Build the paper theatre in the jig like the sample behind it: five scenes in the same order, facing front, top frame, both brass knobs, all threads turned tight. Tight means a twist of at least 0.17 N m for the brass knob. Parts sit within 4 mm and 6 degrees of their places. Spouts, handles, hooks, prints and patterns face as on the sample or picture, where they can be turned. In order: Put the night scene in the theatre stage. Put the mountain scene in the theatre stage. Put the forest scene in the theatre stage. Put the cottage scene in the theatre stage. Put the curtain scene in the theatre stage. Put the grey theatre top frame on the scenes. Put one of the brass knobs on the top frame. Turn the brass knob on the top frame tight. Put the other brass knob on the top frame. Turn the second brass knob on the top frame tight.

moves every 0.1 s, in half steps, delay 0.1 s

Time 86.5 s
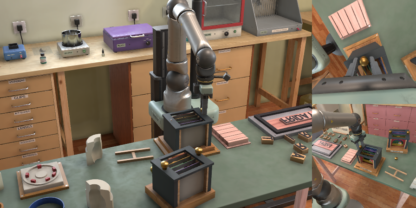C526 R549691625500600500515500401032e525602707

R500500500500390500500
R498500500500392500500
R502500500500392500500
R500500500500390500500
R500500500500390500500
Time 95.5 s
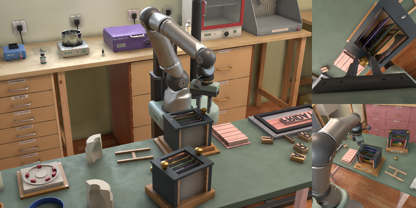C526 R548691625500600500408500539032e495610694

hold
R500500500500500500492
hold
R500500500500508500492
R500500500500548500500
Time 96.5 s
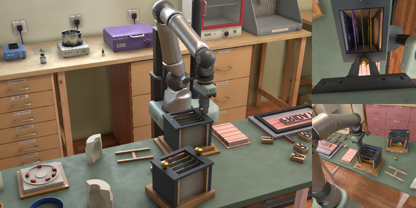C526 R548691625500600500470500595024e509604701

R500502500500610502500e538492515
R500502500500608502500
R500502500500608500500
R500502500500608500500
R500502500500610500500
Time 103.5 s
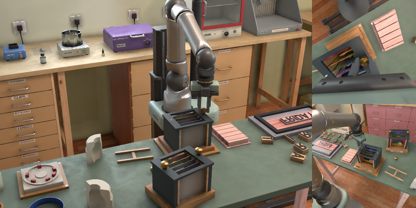C526 R549692625500600500599500489024e522602706

R500500500500604500500
R500500500500604500500
R500500500500604500500
R500500500500606500500
R500500500500606500500
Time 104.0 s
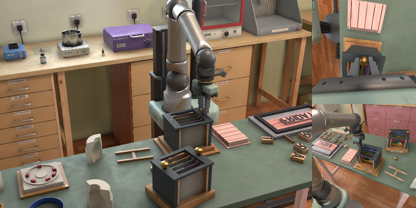C526 R549692625500600500547500412025e524602706

R498500500500606500500
R498500500500608500500
R500500502500608500500
R500500502500600500500
R500500500500562500500
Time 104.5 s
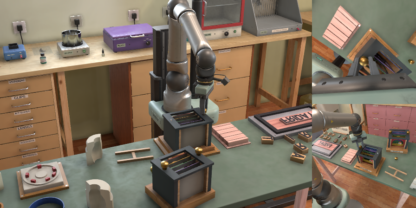C526 R548692625500600500452500412025e525602707

R500500500500524500500
hold
hold
R500500500500526500500
R500500500500546500500
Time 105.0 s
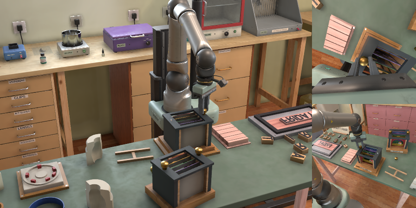C526 R548692625500600500436500424024e526602707

R500500500500534500500
hold
hold
R500500500500502500516
hold
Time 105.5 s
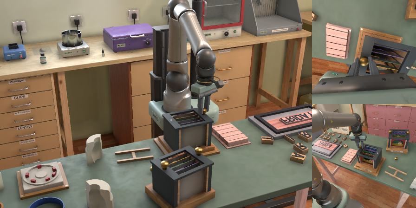C526 R548692625500600500422500437024e526602707

hold
hold
R500498500
R500484500
R498466498500496500500
R486448486500482500500
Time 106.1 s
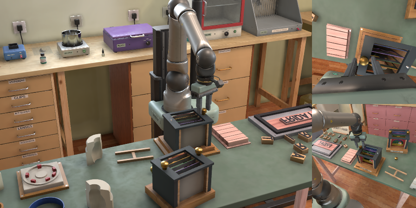C526 R549690625500600500422500438040e526601708

R469440471500464500500
R451464451500448500500e467506467
R436496438500438500500e449514443
R426516430500432500500
R428524430500428500500
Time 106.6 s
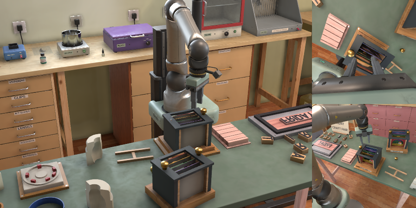C526 R538680615500600500450500413040e520603702

R430524430500424500500
R428524430500420500500
R430524432498418500500e434542438
R430526432498418500500e432548438
R428526432500418500500e440552439
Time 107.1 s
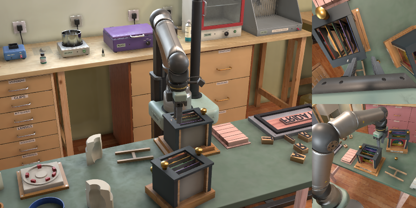C526 R518687596500600500522500402040e503612684

R430528432500418502500e446558439
R436542436498422500500e449562443
R443558443498426500500e453562449
R457576459498430500500e459556457
R473588473500436500500e465550467
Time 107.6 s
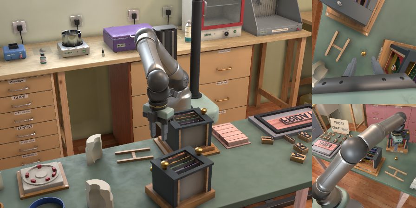C526 R500698578500600500583500444040e488628667

R488590486500448502500e471542477
R498584496498460502500e478534485
R500564500498476500500
R500540500
R500518500
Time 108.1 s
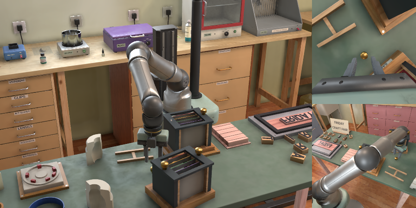C526 R496720575500600500599500485040e480640661

hold
R500500502
hold
R500502500
R500514500
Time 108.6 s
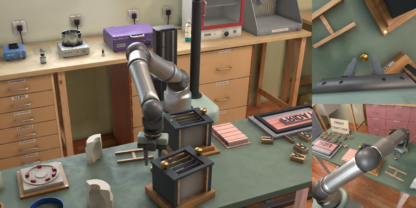C526 R496722575500600500599500485040e480640661

R502526500
R502528500
R500526500
R500516500
hold
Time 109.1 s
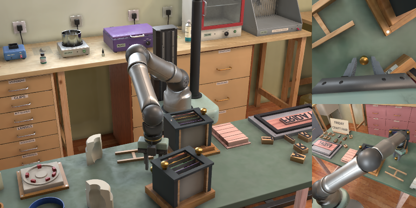C526 R496728575500600500599500485040e480642660

hold
hold
R500500500500500500492
hold
hold
R500500500500500500492
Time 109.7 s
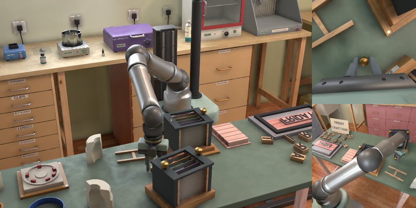C526 R496729575500600500599500485032e480642659

hold
R500500500500500500492
hold
R500500500500500500492
R500490500
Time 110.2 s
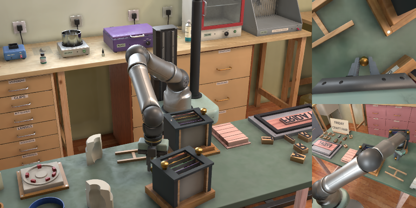C526 R496729575500600500599500485024e480642659

R498474500
R500448502500492500500
R502424504500478500500e500480516
R506416512500458500500
R511426528502436500500
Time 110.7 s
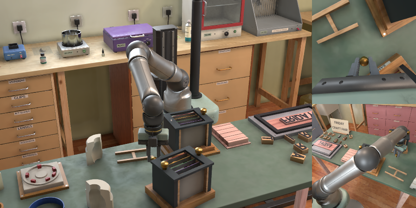C526 R496716575500600499600500497024e480639662

R519438538502420500500
R521448541500416500500e485480536
R519456542500416500500e479486535
R519460540500416500500e481488532
R519460538500416500500e483490528
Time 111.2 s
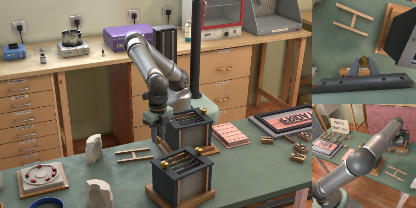C526 R501700586500600500574500567024e477632672

R519460540500416500500e483492528
R517462540502416500500e483496526
R519462538502416500500e483498522
R519462538500416500500e481500522
R519462540500416500500e481504521
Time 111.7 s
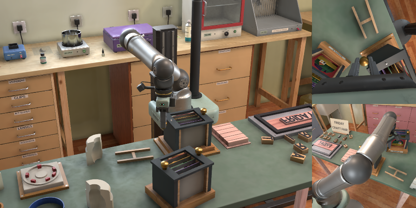C526 R507690596500600500503500600024e473630679

R519462542500416500500e480506519
R523464545502416500500e478508519
R523482547502418500500e474514515
R521512543500422500500e466526511
R515532534500438500500
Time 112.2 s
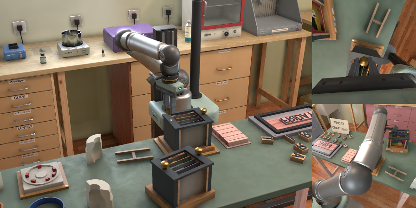C526 R513682609500600500430500572024e466632685

R508538516500460500500
R504528504502478500500
R500512500
R500502500
hold
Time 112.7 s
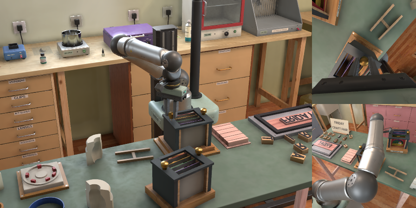C526 R514689612499600500413499550024e461638685

hold
R500504500
R498508500
R498508500
R500506500500508498500
R500504500500546500500
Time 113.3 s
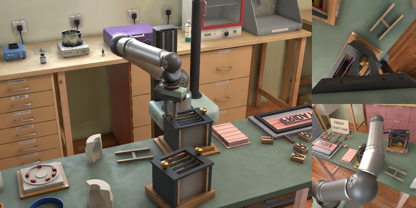C526 R514691612500600500414500551024e461638685

R500502500500588500500
R500502500500606500500e533454525
R500502500500608500500
R500502500500608500500
R500502500500608500500e549452523
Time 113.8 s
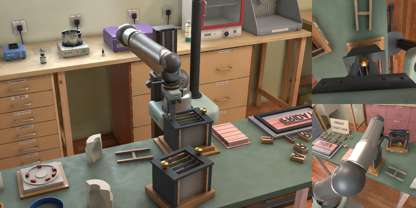C526 R514691612501600500482500598024e468628690

R500502500500610500500
R500502500500610502500e554456519
R500504500500608502500
R500504500500608500500
R500504500500608500500e558468513
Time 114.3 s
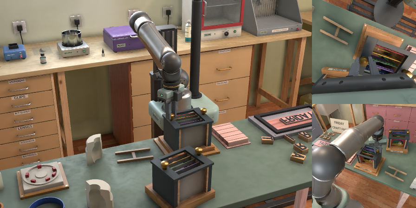C526 R514691612500600500576500565024e483615695

R500504500500608500500
R500504500500608500500e550478507
R500504500502610500500
R500504500502610500500
R500504500500608500500e536490503
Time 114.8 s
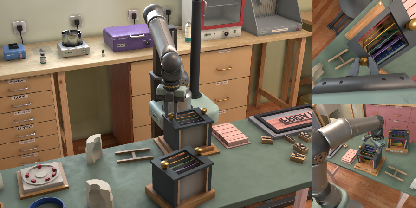C526 R514691612500600500594500467024e498608698

R500504500500608500500
R500504500500608500500
R500504500500608500500e522494499
R500504500500608500500
R500504500500608500500
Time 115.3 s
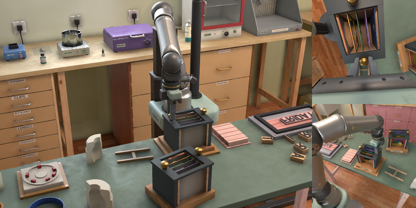C526 R514691612500600500519500402024e507606698

R500504500500610500500
R500504500500608500500e510498498
R500504500500608500500
R500504500500610500500
R500504500500602500500
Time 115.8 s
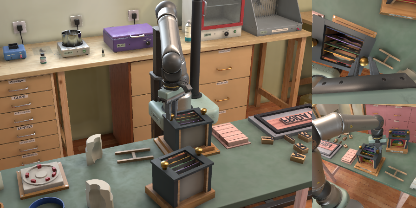C526 R514691612500600500425500434024e512605698

R500504500500562500500
hold
R500504500500502500500
hold
R500504500500490500510
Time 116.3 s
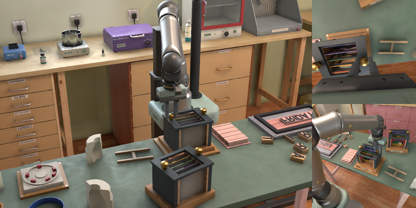C526 R514691612500600500405500468024e514604698

R500502502500452500508e488502500
R500500502500414500500
R500500500500396500500
R502500500500392500500
R500500500500394500500
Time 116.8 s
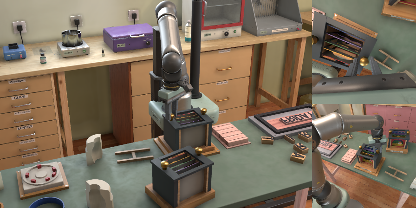C526 R514691612500600500444500417032e512605698

R500500500500394500500e478504499
R500502500502392500500
R498500500502392500500
R502500500500394500500e478506501
R500500500500394500500
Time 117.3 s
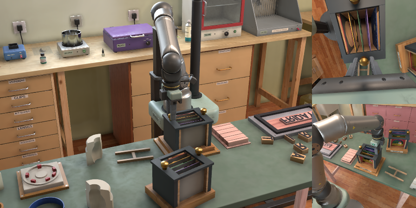C526 R514691612500600500541500409032e507606698

R500500500500394500500
R502500500500394500500e466510499
R498500500500394500500
R498500500500394500500
R502500500500394500500e454518493
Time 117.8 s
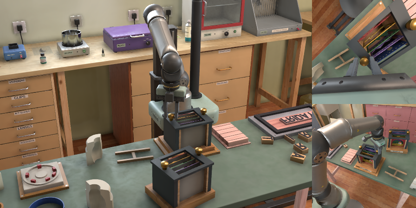C526 R514691612500600500599500487032e499608698

R500500500500394500500
R498500500500394500500e444528489
R502500500500394500500
R500500500500394500500
R498500500500394500500e442540481
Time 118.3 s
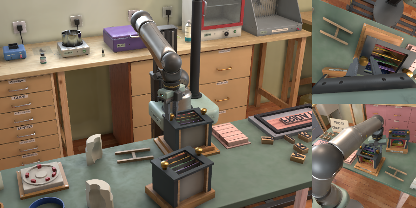C526 R514691612500600500563500578032e484615696

R500502500500394500500
R500502500500394500500
R502500500500394502500e451548477
R500500500500394502500
R500500498500394500500
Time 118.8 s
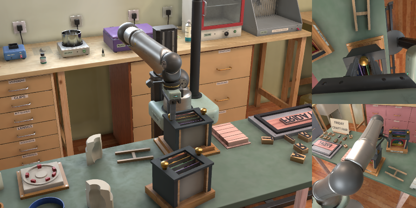C526 R514691612500600500467500594032e470626691

R500500500500402500500
R500502500500440500500
R500502500500478500500
hold
hold
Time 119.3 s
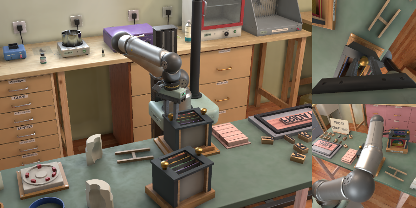C526 R514691612500600500420500561032e463635686

R500500500500502500492
hold
R500500500500500500492
hold
R500500500500508500492e498502498
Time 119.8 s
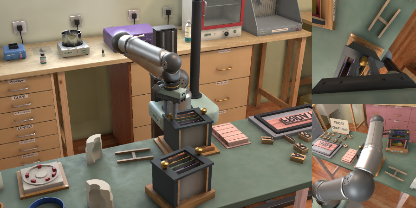C526 R514691612500600500421500561024e463635686

R500500500500546500500
R500500500500588500500
R500500500500606500500
R500500500500608500500e545452523
R500500500500608500500
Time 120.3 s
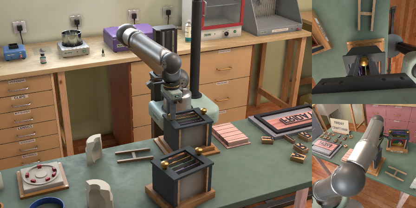C526 R514691612500600500475500597024e468628690

R500500500500608500500
R500500500500610500500e554456519
R500500500500610500500
R500500500500608500500
R500500500500608500500e556470513
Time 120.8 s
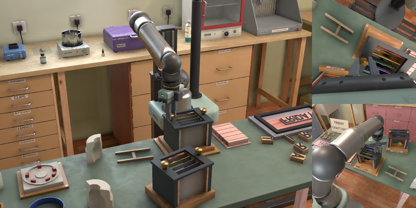C526 R514691612500600500571500570024e483615695

R500500500500608500500
R500500500500608500500e550478507
R500500500500610500500
R500500500500610500500
R500500500500608500500e536488503
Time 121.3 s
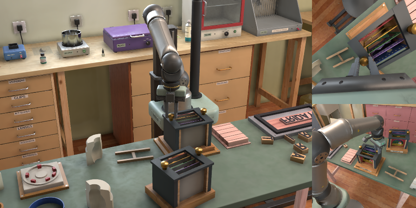C526 R514691612500600500597500474024e498608698

R500500500500608500500
R500500500500608500500
R500500500500610500500e522494501
R500500500500608500500
R500500500500608500500
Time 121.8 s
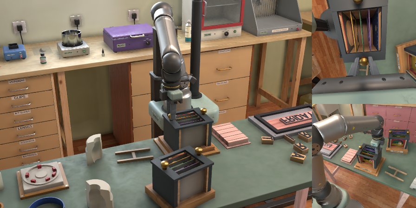C526 R514691612500600500526500403024e507606698

R500500500500608500500
R500500500500610500500e512498500
R500502500500610500500
R500502500500602500500
R500500500500562500500
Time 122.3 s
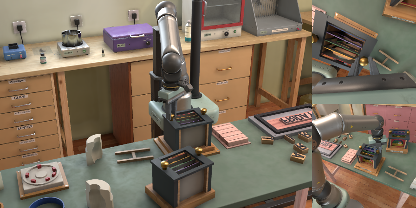C526 R514691612500600500431500428024e511605698

R500500502500522500500
hold
hold
R500500500500452500510
R500500500500406500508e484502500
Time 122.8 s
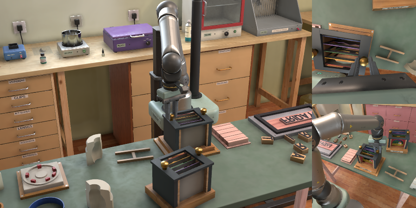C526 R514691612500600500421500439024e513605698

R500500500500390500500
R498502502500390500500
R500502500500392500500e482504500
R500500500500392500500
R500498500500390500500
